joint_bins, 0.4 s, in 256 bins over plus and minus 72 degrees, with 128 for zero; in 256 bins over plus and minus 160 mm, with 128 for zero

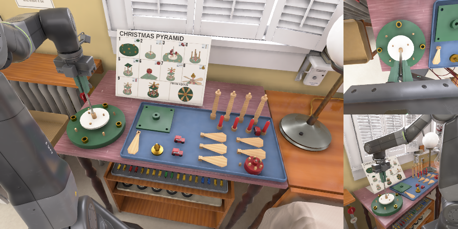R joints -50 17 85 0 77 27, 378 282 198, 1 0 -100, 41 -91 0, 7. Torso joints 310. Base. Camera 61 -282 643, 60 38 -70, 54 -84 1

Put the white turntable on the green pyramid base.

128 129 130 128 125 128 0 128 128 128 128
